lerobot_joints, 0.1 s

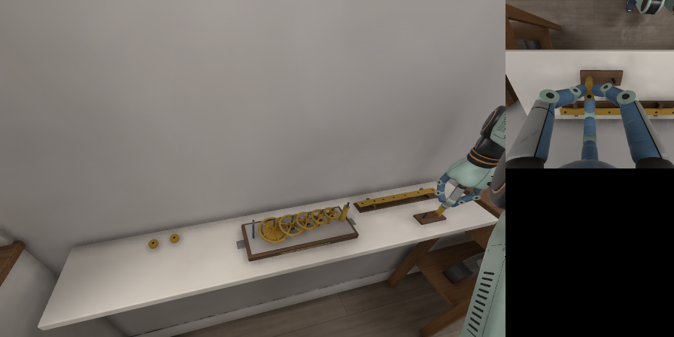R joints 53 35 66 9 72 -115, 366 -472 69, 0 0 -100, 50 86 0, 10, tips 0 -14 146, 11 6 146, -11 7 146. Torso joints 156. Base. Camera 65 190 558, 75 -18 -63, -23 -97 0
{"j1.pos": 52.6, "j2.pos": 35.4, "j3.pos": 65.8, "j4.pos": 9.4, "j5.pos": 72.1, "j6.pos": -114.7, "grip.pos": 7, "thumb_x.pos": 0.0, "thumb_y.pos": -13.6, "thumb_z.pos": 145.8, "index_x.pos": 10.9, "index_y.pos": 5.7, "index_z.pos": 146.4, "middle_x.pos": -11.3, "middle_y.pos": 6.5, "middle_z.pos": 146.1, "t1.pos": 156.2, "forward.pos": 0.0, "left.pos": 0.0, "turn_left.pos": 0.0}

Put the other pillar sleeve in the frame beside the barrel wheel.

{"j1.pos": 52.8, "j2.pos": 34.8, "j3.pos": 64.5, "j4.pos": 9.4, "j5.pos": 74.0, "j6.pos": -114.6, "grip.pos": 0, "thumb_x.pos": 0.0, "thumb_y.pos": -3.9, "thumb_z.pos": 141.0, "index_x.pos": -3.0, "index_y.pos": -1.2, "index_z.pos": 138.2, "middle_x.pos": 2.1, "middle_y.pos": -1.2, "middle_z.pos": 138.2, "t1.pos": 156.2, "forward.pos": 0.0, "left.pos": 0.0, "turn_left.pos": 0.0}
